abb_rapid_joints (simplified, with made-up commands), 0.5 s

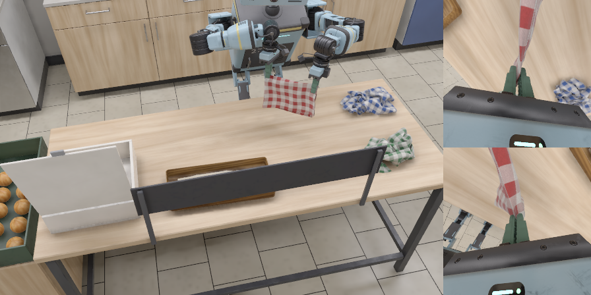R joints 143 29 -84 106 104 -102 29, 467 -109 257, 16 -6 -98, 74 -66 16, 2. L joints 138 15 -87 67 103 -93 -78, 605 59 246, 10 -13 -99, -74 66 -16, 6. Torso joints 363. Base. Camera 1966 -582 1386, -69 11 -71, 19 98 -3
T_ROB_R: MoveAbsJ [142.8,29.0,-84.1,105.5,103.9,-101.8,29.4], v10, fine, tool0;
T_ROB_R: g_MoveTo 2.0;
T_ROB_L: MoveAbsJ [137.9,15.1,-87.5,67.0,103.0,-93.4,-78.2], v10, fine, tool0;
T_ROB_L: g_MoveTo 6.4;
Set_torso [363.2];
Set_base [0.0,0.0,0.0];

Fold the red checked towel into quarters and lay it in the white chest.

T_ROB_R: MoveAbsJ [142.5,32.5,-81.9,100.1,97.3,-102.6,2.1], v150, fine, tool0;
T_ROB_R: g_MoveTo 0.0;
T_ROB_L: MoveAbsJ [141.5,18.4,-87.1,77.2,99.9,-90.9,-53.6], v100, fine, tool0;
T_ROB_L: g_MoveTo 4.5;
Set_base [0.0,0.1,0.0];
